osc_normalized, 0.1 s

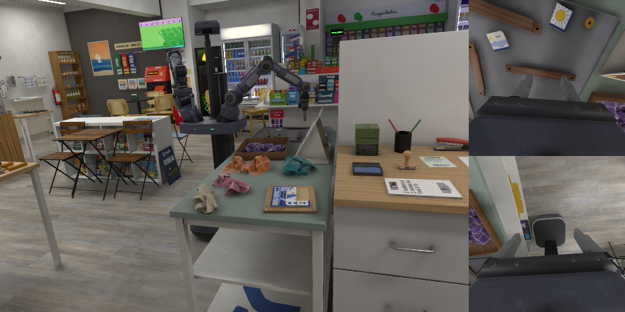R 444 5 306, 0 0 -100, 0 -100 0, 110. L -30 695 133, 0 0 -100, 99 15 0, 57. Base. Camera 2297 986 576, -90 -33 -28, -32 94 -8

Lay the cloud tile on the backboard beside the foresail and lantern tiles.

[0.002, -0.001, -0.001, 0.000, 0.000, 0.000, -1.00, 0.002, 0.000, 0.000, 0.000, 0.000, 0.000, -0.03, -0.054, 0.001, 0.000]
